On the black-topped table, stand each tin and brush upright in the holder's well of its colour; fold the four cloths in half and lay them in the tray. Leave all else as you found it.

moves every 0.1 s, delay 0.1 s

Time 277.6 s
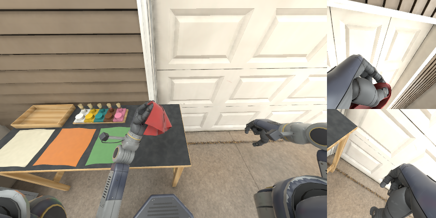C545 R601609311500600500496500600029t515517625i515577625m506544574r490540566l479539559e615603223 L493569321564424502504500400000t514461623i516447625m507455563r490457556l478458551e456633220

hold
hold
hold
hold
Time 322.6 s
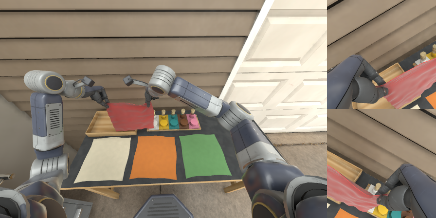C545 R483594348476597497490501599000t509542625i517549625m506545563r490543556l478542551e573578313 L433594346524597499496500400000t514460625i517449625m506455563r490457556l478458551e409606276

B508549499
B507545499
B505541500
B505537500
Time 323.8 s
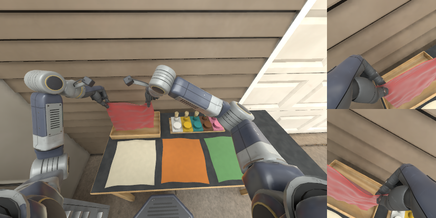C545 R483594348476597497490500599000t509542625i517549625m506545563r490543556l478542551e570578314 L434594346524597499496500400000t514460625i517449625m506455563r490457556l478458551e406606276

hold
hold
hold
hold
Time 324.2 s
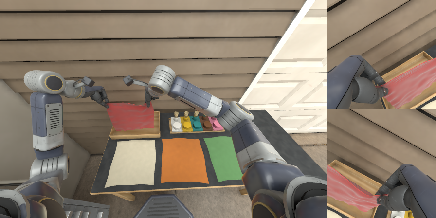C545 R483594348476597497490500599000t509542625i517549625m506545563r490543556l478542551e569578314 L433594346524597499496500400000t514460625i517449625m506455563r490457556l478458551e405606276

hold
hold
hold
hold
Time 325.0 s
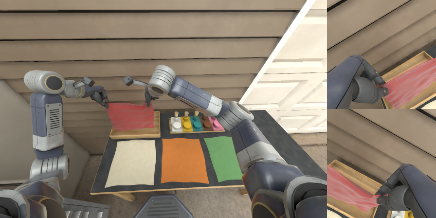C545 R483594348476597497490500599000t509542625i517549625m506545563r490543556l478542551e569578314 L433594346524597499496500400000t514460625i517449625m506455563r490457556l478458551e405606276

hold
hold
hold
hold
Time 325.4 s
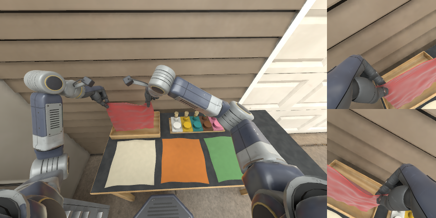C545 R483594348476597497490500599000t509542625i517549625m506545563r490543556l478542551e569578314 L433594346524597499496500400000t514460625i517449625m506455563r490457556l478458551e405606276

hold
R501503499 L501503499
R501508500 L500507499
R500512501 L500511499
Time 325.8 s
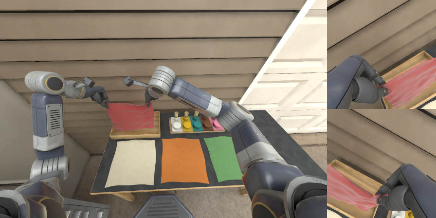C545 R483595348476597497490500599000t509542625i517549625m506545563r490543556l478542551e569578314 L433595346524597499496500400000t514460625i517449625m506455563r490457556l478458551e406606276

R500514502500499500500 L500514500500499500500
R500516502 L499517501
R500518504 L499518503
R500518507 L500518506
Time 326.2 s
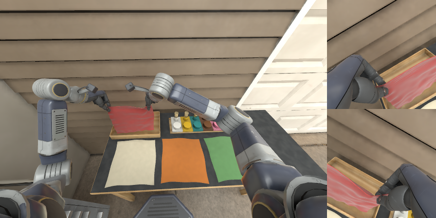C545 R482602349476597497489501599000t509542625i517549625m506545563r490543556l478542551e570582313 L432602347524597499497500400000t514460625i517449625m506455563r490457556l478458551e407610273

R501517510 L500517509
R501516513e502504498 L500516512
R501514514 L501514514
R501513515 L501513515
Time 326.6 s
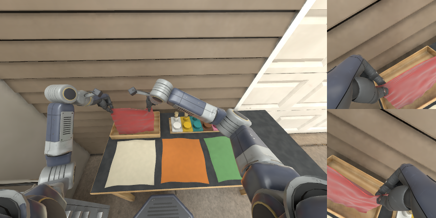C545 R482609354476597497489501599000t509542625i517549625m506545563r490543556l478542551e570586311 L432609352524597499497499400000t514460625i517449625m506455563r490457556l478458551e410613271

R500513515 L500512515
R500513515 L500513515
R500513514 L500513515
R500513514 L500513515
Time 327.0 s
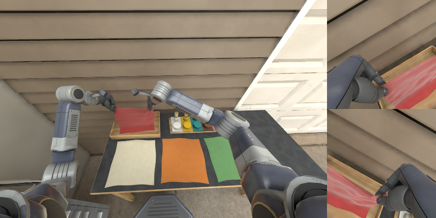C545 R482616361476597496489501599000t509542625i517549625m506545563r490543556l478542551e569587311 L432616359524597499497499400000t514460625i517449625m506455563r490457556l478458551e411614272

R500514514 L500513514
R501514514 L500514514
R501514514 L500514514
R501514514 L501513514
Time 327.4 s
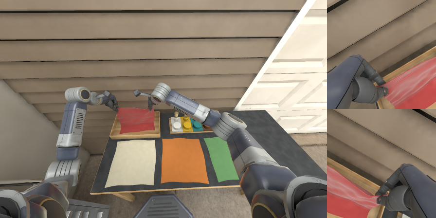C545 R481622368476597496489501599000t509542625i517549625m506545563r490543556l478542551e568589310 L431622366524597499497499400000t514460625i517449625m506455563r490457556l478458551e413613274

R500514514e495500501 L501514514
R500514514 L500514514
R500513513 L500514513
R500513513 L500513513
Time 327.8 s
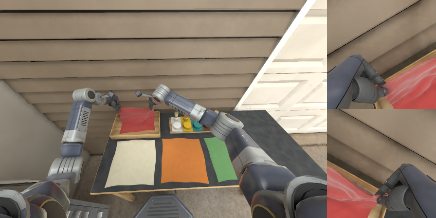C545 R481628375476597496489501599000t509542625i517549625m506545563r490543556l478542551e565590310 L431628372524597499497499400000t514460625i517449625m506455563r490457556l478458551e414613277

R500513512 L500512512e500495506
R501511510 L500510511
R501509509 L500508509
R501506507 L501506506
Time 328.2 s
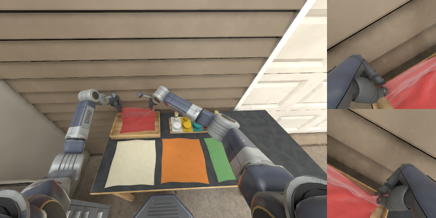C545 R481634380476597496489501599000t509542625i517549625m506545563r490543556l478542551e562591310 L431634378524597499497499400000t514460625i517449625m506455563r490457556l478458551e415611279

R501504504 L501504504
R501502502 L501502502
hold
hold
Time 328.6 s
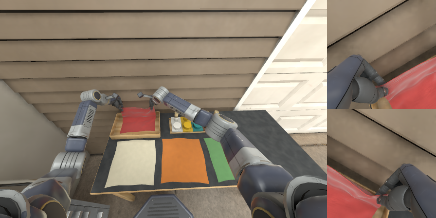C545 R481636382476597497489501599000t509542625i517549625m506545563r490543556l478542551e560591310 L431636380524597499497500400000t514460625i517449625m506455563r490457556l478458551e416610280

hold
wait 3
R501501496501500500500 L501501496501500500500
R501504494 L501504494502500500500
R502506492502500500500 L501506491502500500500
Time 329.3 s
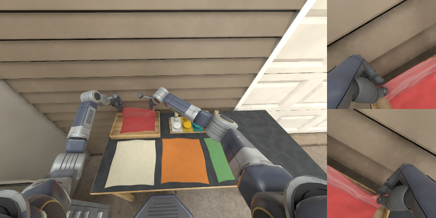C545 R481637381476597497489500599000t509542625i517549625m506545563r490543556l478542551e561591310 L431637379524597500497501400000t514460625i517449625m506455563r490457556l478458551e416611279

R502508490502500500500 L501508489502500500500
R502509488503500501500 L501509487503500500500
R501510486504500501500 L501510485504500500500
R502510485504500500500e509509494 L501510483504500500500
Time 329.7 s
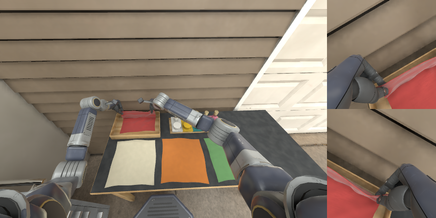C545 R481641377475597501489496599000t509542625i517549625m506545563r490543556l478542551e564595308 L431641375524597504497505400000t514460625i517449625m506455563r490457556l478458551e417616274

R501511484504500500500 L501510482504500500500
R502511484504500500500 L501510482504500500500
R501511484504500501500 L501511483504500500500
R502512484505500501500 L501511483504500500500
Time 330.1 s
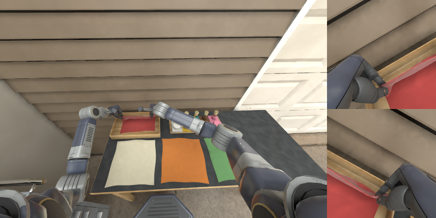C545 R481645371475596507489490599000t509542625i517549625m506545563r490543556l478542551e567600305 L431645368524596510497511401000t514461625i517449625m506455563r490457556l478458551e420623264

R502512484505500500500 L502511483504500500500
R501512485505500500500 L502511483505500500500
R501512486505500501500 L501512484505500500500
R501512487504500501500 L500513486505500500500
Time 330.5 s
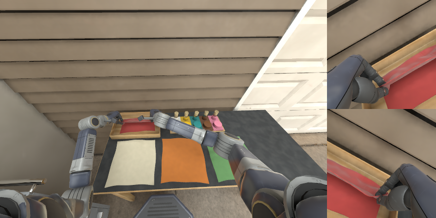C545 R481651365474595515489482598000t509541625i517549625m506545563r490543556l478542551e570607299 L432651361524596517498518402000t514461625i517449625m506455563r490457556l478458551e426629255

R501511489504500500500e503508491 L501512487504501500500
R501510491504500500500 L501510489503501500500
R501509492503500500500 L501508491503500500500
R501507494502500500500 L501506493
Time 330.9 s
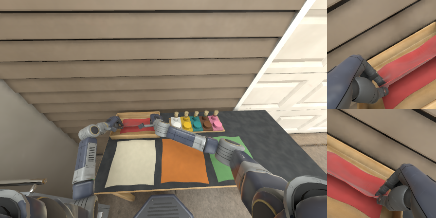C545 R482656361473594520489476597000t509541625i517549625m506545563r490543556l478542551e571612295 L432656357524594522497524403000t514461625i517449625m506455563r490457556l478458551e432633247

R501504495 L500504495502500500500
R501502497501500500500 L500502497
hold
hold
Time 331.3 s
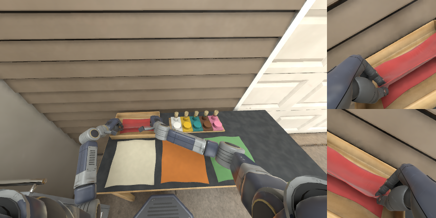C545 R482658360473594522489475596000t509541625i517549625m506545563r490543556l478542551e572614293 L432658355524594525497526403000t514461625i517449625m506455563r490457556l478458551e435634244

hold
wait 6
R500501498499500500500 L500500497498500500500
R500502498498500500500 L500501496496500500500
R501502498498500500500 L501502496495500500500
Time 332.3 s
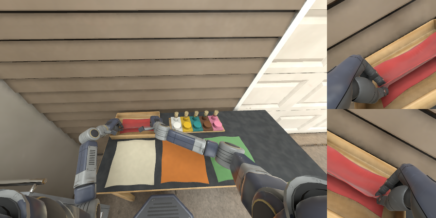C545 R481658360473594521489476596000t509541625i517549625m506545563r490543556l478542551e572614293 L432658354525594522497524403000t514461625i517449625m506455563r490457556l478458551e435634245

R501502497498500500500 L501502497496500500500
L500500498498500500500
hold
hold
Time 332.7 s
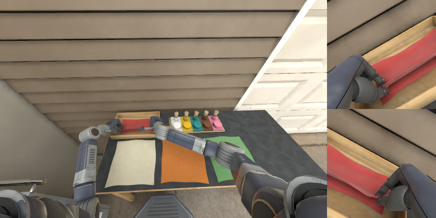C545 R482659359473595519489478597000t509541625i517549625m506545563r490543556l478542551e571614293 L432659354525595518497519402000t514461625i517449625m506455563r490457556l478458551e434633246

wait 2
Rt507514495i502488495
Rt507508497i501494497m500499503r500499502l500499501 Lt502491497i501506498m500501503r500501502l500501501
Rt506496499i499507500m500499506r500499504l500499503 Lt502503499i499493501m500502507r500501504l501501503
Rt506488500i497518502m500497508r500497507l501497506 Lt502510499i498484501m500500508r500502508l501503506
Rt506487500i497517501m500499508r500498507l501498507 Lt501511499i498484500m500499507r500501505l501502507
R500500499i498512500m500500505r500499505 Lm500500506
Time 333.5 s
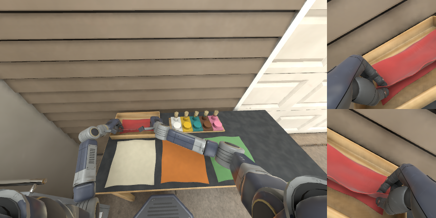C545 R482659359473595519489478597000t513537624i517555625m506543568r490541560l478540554e571614293 L432659354525595518497519402000t515464624i516444627m506457569r490459560l479460554e434633246

Rt500496500i499503499m500501503r500500502 Lt500504500i500496499m500500502r500500502
Rr500500502l500500501 Lm500501501r500500502l500500501
Ri500499500 Li500501500m500500501r500500502l500500501
Lr500500502
hold
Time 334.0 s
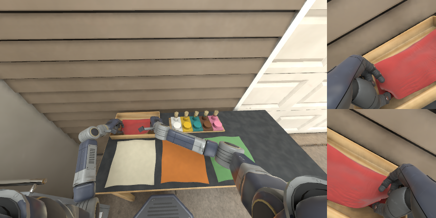C545 R481659359473595519489478597012t515528624i515566625m506543574r490540566l478539559e571614293 L432659354525595518497519402012t515472624i515435626m507456574r490460565l479461560e434633246

hold
R501499499 L501499499
R501497499 L501497499
R501495499 L501495499
R501492500 L500493500
R501490499 L500491500
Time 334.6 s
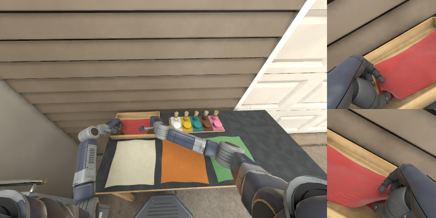C545 R482658359473595519489478597012t515528624i515565625m506543574r490540566l478539559e572614293 L432658354525595518497519402012t515472624i515435626m507456575r490460566l479461560e434633246

R501489498 L500489500
R501487498499499499500 L500487500499500501500
R501485499497499497500e501487512 L500485499497501503500
R500483498495498496500 L500484499495502504500
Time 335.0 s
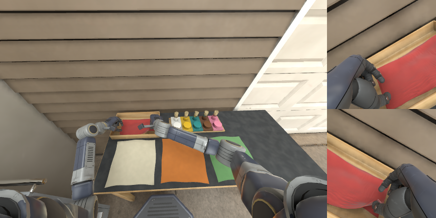C545 R482653359474595517488479597012t515528624i515565625m506543574r490540566l478539559e572612294 L431653354523596517497518402012t515472624i515435626m507456575r490460566l479461560e432633247

R500483497494497495500 L500484499495503504500e482492513
R500483497494498495500 L500484499495502504500
R501485497494498496500 L499485499496502504500
R501487497495498497500 L501487499496502503500
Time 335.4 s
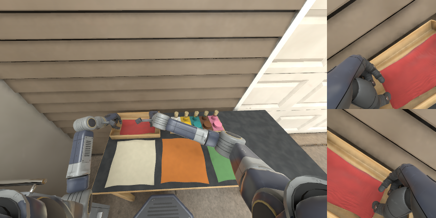C545 R482646358481598508484489598012t515528624i515565625m506543574r490540566l478539559e571606300 L431646353518598509493510401012t515472624i515435626m507456575r490460566l479461560e426630252

R501489498496499497500 L500489499497501503500
R500491498497499497500 L500491499498501502500
R500494498 L501494499498501501500
hold
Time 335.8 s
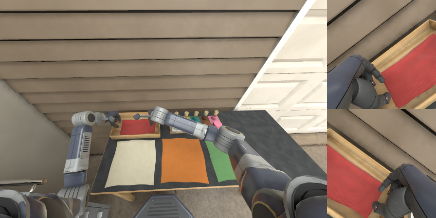C545 R482642357485599502482495598012t515528624i515565625m506543574r490540566l478539559e570602303 L431642353515599504490506401012t515472624i515435626m507456575r490460566l479461560e423628256

hold
hold
R502501491499500500500t500492500i500509500 L501501491500500501500t500508500i500491500
R502502482499501499500t500488500i500512500e502502499 L502502483500499501500t500511500i500488500
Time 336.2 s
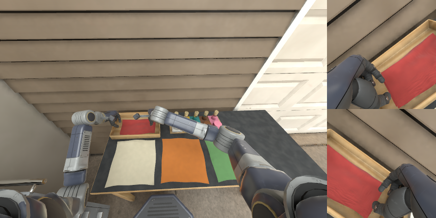C545 R482642356485599502482495598012t515528624i515566625m506543574r490540566l478539559e570602303 L431642353514599503490505401012t515472624i515435626m507456575r490460566l479461560e422627256

R501502473499501498500e501503498 L503502474499499502500t500510500
R501502468499501498500e500506496 L503503468498499503500
R501504463498502497500e499508494 L504504464498498503500
R501505461498502497500e498509494 L505505461498498502500
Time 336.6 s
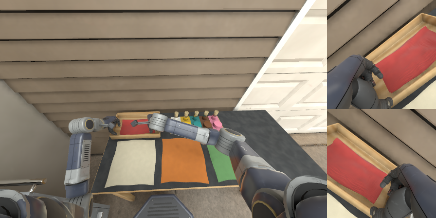C545 R483643344488599501484497599029t515516624i515577625m506543574r490540566l478539559e571603302 L432643341511599502492503400029t515483624i515423626m507456575r490460566l479461560e428631249

R501507460498501498500e499510493 L504507461498499502500
R502510460e499511491 L503509461
R502511461499500499500e500512489 L502511462498500501500
R502513461e499513488 L502514462
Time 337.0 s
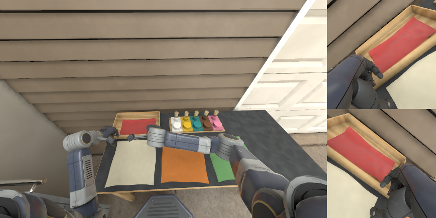C545 R483647327490600499485500599030t515516624i515577625m506543574r490540566l478539559e571608299 L433647324509600501494501400029t515484624i515423626m507456575r490460566l479461560e443635237

R501515462e500513488 L502516463
R501517464e500513487 L502517465
R501520472e500511488 L501519472
R501522480e501509489 L501521481
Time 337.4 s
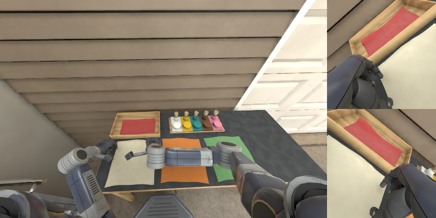C545 R484654311491600498485500599030t515516624i515577625m506543574r490540566l478539559e570614293 L433654309508600500494500400029t515484624i515423626m507456575r490460566l479461560e466634229

R501520489e501506492 L501520489
R500515494 L500515494500500500500
R500508497 L500508497
hold
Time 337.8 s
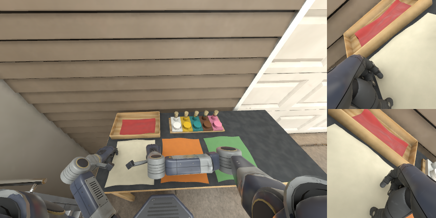C545 R484662307491600498485501599030t515516624i515577625m506543574r490540566l478539559e571617289 L434662305509600500494500400029t515484624i515423626m507456575r490460566l479461560e476630227

hold
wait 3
L499500500
R500500500
hold
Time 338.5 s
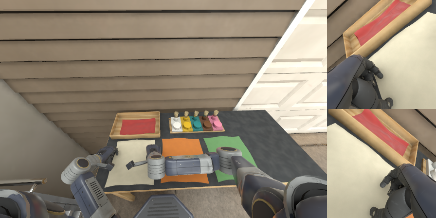C545 R484662307491600498485501599030t515516624i515577625m506543574r490540566l478539559e571617289 L433662305508600499494500400029t515484624i515423626m507456575r490460566l479461560e477630227

hold
R500499499
R500500499
R501503498501500500500 L502501497501500500500
R502505497502500500500 L503503496502500500500
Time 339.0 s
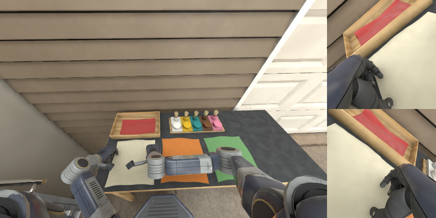C545 R484662307491600498485500599030t515516624i515577625m506543574r490540566l478539559e571617289 L433662305508600500494500400029t515484624i515423626m507456575r490460566l479461560e476630227

R502505498 L502504497
R501505499 L501504499
R500505499 L501503500
R499504499 L500503500
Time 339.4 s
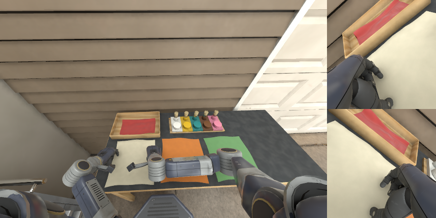C545 R484664307491600500485499599030t515516624i515577625m506543574r490540566l478539559e572618288 L434664305508600501494502400029t515484624i515423626m507456575r490460566l479461560e479629227

R499505499 L500503499
Rt501501500
R500504499
hold
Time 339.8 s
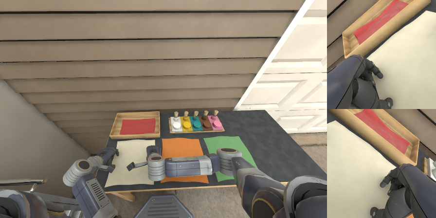C545 R484664307491600499485500599029t514516624i515577625m506543574r490540566l478539559e571618289 L434664305508600501494501400029t515484624i515423626m507456575r490460566l479461560e479629227

hold
R500503499
Rt502501501
L500502500
hold
Lt501500501
hold
Rt502500500
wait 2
Rt501505500i500495500 Lt500494500i500505500
Rt500505500
Ri500495500 L500502499i500505500
